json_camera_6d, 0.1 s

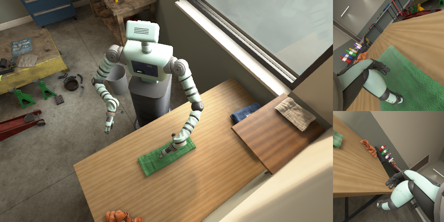R -422 146 1325, -11 77 63, -22 60 -77, 43, tips 13 12 105, 18 67 105, 3 67 105. L -9 318 1310, -5 49 87, 86 -41 29, 66, tips 12 0 104, 18 -79 105, 3 -79 105. Base. Camera 1342, 3 -48 -88
{"right": {"position": [-0.422, 0.146, 1.325], "rotation": [0.969, 0.226, -0.098, -0.218, 0.603, -0.768], "gripper": 0.043, "thumb": [0.013, 0.012, 0.105], "index": [0.018, 0.067, 0.105], "middle": [0.003, 0.067, 0.105]}, "left": {"position": [-0.009, 0.318, 1.310], "rotation": [-0.501, -0.767, 0.402, 0.864, -0.414, 0.287], "gripper": 0.066, "thumb": [0.012, 0.000, 0.104], "index": [0.018, -0.079, 0.105], "middle": [0.003, -0.079, 0.105]}, "base": [0.000, 0.000, 0.000]}

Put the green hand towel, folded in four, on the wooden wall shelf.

{"right": {"position": [-0.422, 0.146, 1.325], "rotation": [0.969, 0.226, -0.098, -0.218, 0.603, -0.768], "gripper": 0.043, "thumb": [0.013, 0.011, 0.105], "index": [0.018, 0.067, 0.105], "middle": [0.004, 0.067, 0.105]}, "left": {"position": [-0.009, 0.323, 1.319], "rotation": [-0.503, -0.765, 0.403, 0.863, -0.416, 0.288], "gripper": 0.066, "thumb": [0.013, 0.000, 0.104], "index": [0.018, -0.079, 0.105], "middle": [0.003, -0.079, 0.105]}, "base": [0.000, 0.000, 0.000]}
